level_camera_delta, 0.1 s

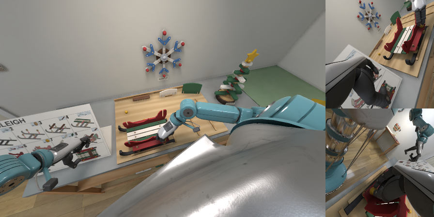R 9 553 235, -7 99 11, -86 0 -51, 2, tips 14 39 124, 24 56 125, 6 56 125. L -337 486 134, 1 100 0, -18 0 -98, 27, tips 16 -18 107, 16 -76 108, 6 -43 74. Base. Head -35 52. Camera 653, 0 79 62, 100 0 0

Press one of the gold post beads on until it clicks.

R502514500500500499502t500499501i500500500m500501500 L500500501t500500501i499500500m500500500 B500500500
